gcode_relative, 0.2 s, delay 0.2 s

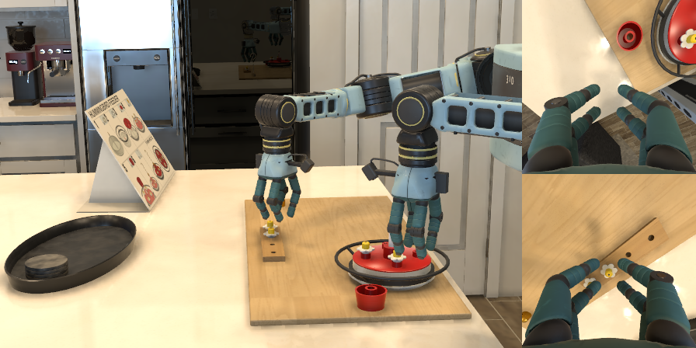R 577 -85 85, 0 0 -100, 64 77 0, 23, tips 19 -20 131, 19 20 131, -19 19 131, -19 -20 131. L 381 351 154, 0 0 -100, -55 -84 0, 23, tips 19 19 131, 19 -20 131, -19 -20 131, -19 19 131. Base. Camera 664 1528 567, -3 -97 -24, -100 4 -2

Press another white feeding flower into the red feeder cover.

T1 G91 G1 X0.0 Y0.0 Z0.0 A0.0 B0.0 C0.0 S23.4
T2 G91 G1 X0.0 Y0.0 Z0.0 A0.0 B0.0 C0.0 S22.5
